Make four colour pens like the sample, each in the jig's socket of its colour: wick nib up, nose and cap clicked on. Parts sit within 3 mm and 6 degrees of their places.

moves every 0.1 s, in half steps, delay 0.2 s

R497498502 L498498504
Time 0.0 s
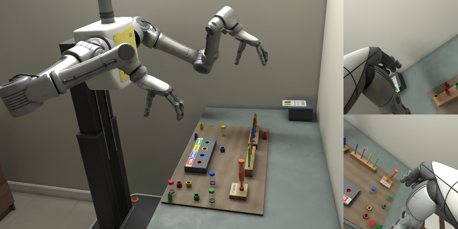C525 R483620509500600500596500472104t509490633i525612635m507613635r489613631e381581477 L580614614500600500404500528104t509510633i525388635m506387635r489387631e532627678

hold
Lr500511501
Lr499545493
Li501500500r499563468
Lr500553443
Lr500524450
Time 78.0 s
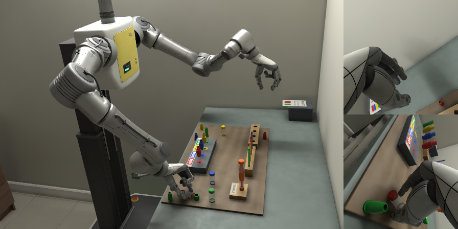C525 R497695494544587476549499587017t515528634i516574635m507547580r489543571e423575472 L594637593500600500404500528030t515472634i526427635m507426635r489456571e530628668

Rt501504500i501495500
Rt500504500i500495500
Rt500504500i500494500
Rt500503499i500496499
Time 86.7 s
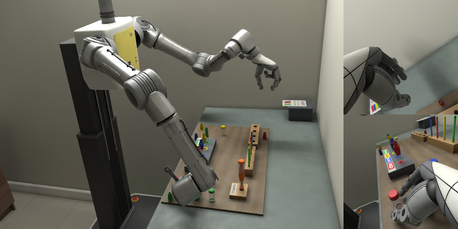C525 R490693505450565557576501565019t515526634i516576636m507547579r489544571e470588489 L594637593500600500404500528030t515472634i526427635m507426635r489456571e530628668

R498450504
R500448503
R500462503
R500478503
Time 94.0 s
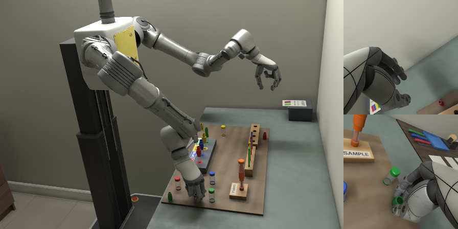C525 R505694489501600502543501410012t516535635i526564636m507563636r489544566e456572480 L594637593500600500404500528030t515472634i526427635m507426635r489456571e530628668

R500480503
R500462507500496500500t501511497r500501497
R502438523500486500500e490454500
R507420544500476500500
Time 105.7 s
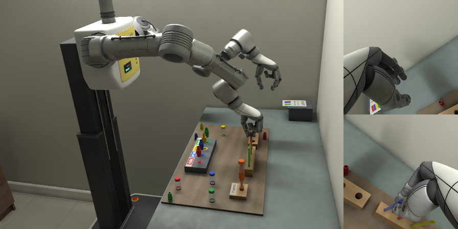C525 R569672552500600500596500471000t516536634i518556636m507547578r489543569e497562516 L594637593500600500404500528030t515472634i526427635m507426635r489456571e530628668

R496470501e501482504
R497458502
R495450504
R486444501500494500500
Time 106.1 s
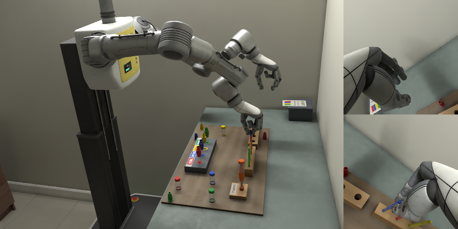C525 R569667552500600500596500471000t516536635i518555635m507547578r489543569e496558515 L594637593500600500404500528030t515472634i526427635m507426635r489456571e530628668

R474436499500488500500
R448436496501480502500
R420442496501474502500
R405450495500470500500
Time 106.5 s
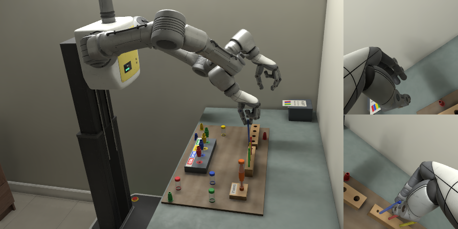C525 R563654552500600500598500479000t516536635i518555635m507547578r489543569e489547510 L594637593500600500404500528030t515472634i526427635m507426635r489456571e530628668

R399458494498468501500e433456455
R396470497500468503500e432462458
R396478497501468502500e431470459
R398486495501470502500e432482461
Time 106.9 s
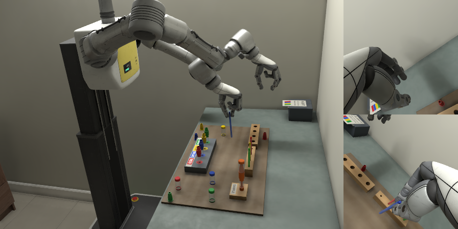C525 R541645550501600500600499503000t516536635i518555635m507547578r489543569e474538499 L594637593500600500404500528030t515472634i526427635m507426635r489456571e530628668

R402494495500474503500e436486467
R426500497500482503500e456494477
R453504500500488503500
R477504502
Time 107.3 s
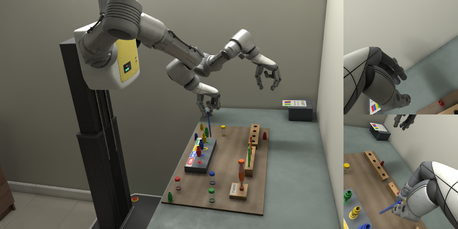C525 R522643549501600500598499521000t516536635i518555635m507547578r489543569e459535491 L594637593500600500404500528030t515472634i526427635m507426635r489456571e530628668

hold
hold
hold
R497498502
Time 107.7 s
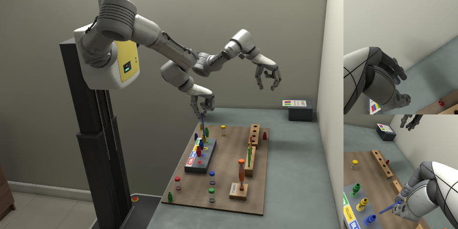C525 R519644549500600500597500524000t516536635i518555635m507547578r489543569e458535490 L594637593500600500404500528030t515472634i526427635m507426635r489456571e530628668

hold
hold
R498498504
hold
hold
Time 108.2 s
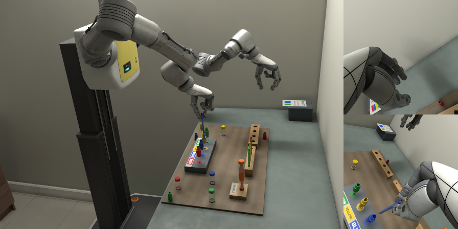C525 R519643549500600500597500523000t516536635i518555635m507547578r489543569e458535490 L594637593500600500404500528030t515472634i526427635m507426635r489456571e530628668

hold
R494502505501500502500
R489506505501500504500
R488508507499500506500
R489506508499500506500
R492504506501500504500
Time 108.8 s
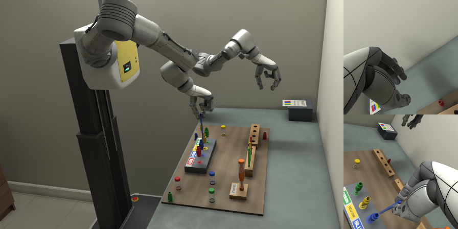C525 R518645549497600500597502523000t516536635i518555635m507547578r489543569e459535490 L594637593500600500404500528030t515472634i526427635m507426635r489456571e530628668

hold
hold
hold
R500500503
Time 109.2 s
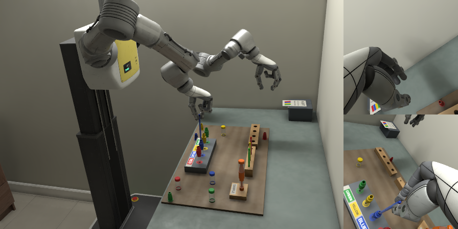C525 R517645550495600501597504524000t516536635i518555635m507547578r489543569e459535491 L594637593500600500404500528030t515472634i526427635m507426635r489456571e530628668

R500502503
R500506503
R498508504
R497506502
hold
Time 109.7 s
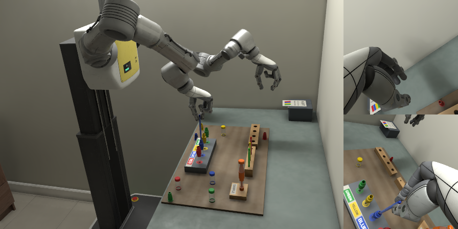C525 R517647550496600500597504523000t516536635i518555635m507547578r489543569e460536490 L594637593500600500404500528030t515472634i526427635m507426635r489456571e530628668

hold
R498498504
hold
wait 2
R500498503
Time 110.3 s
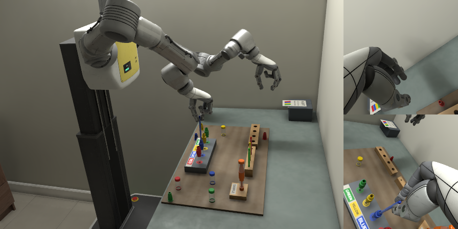C525 R517647550495600501597504523000t516536635i518555635m507547578r489543569e460536490 L594637593500600500404500528030t515472634i526427635m507426635r489456571e530628668

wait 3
R498508504
R498518504
R498534504
R498548504
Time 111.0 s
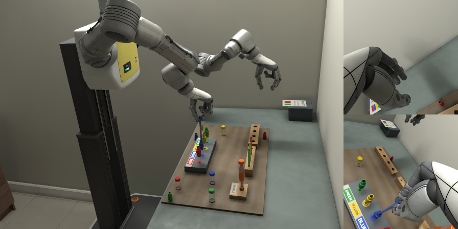C525 R517649550495600500597504524000t516536635i518555635m507547578r489543569e461538490 L594637593500600500404500528030t515472634i526427635m507426635r489456571e530628668

R500554503
R500550503t501506500i500499500
R497538502t501504500i500501500
R497524502t501504500
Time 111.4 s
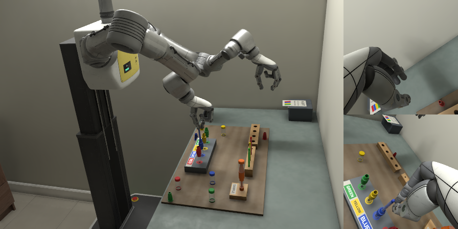C525 R517659550495600501597505524000t517538634i518552635m507547578r489543569e465548489 L594637593500600500404500528030t515472634i526427635m507426635r489456571e530628668

Ri500498499
R497504502
hold
hold
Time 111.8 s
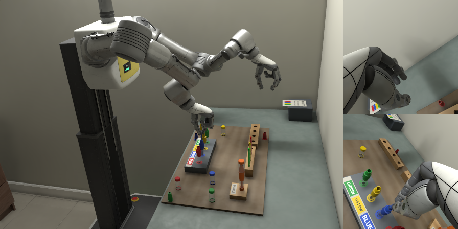C525 R517663550496600500597504524000t517540635i518554635m507547578r489543569e466551488 L594637593501600500404501528030t515472634i526427635m507426635r489456571e530628668

R498508501i500498500
R498512501t500501500i500499500
R497516502t500499500i500500499
R497512502i500502500
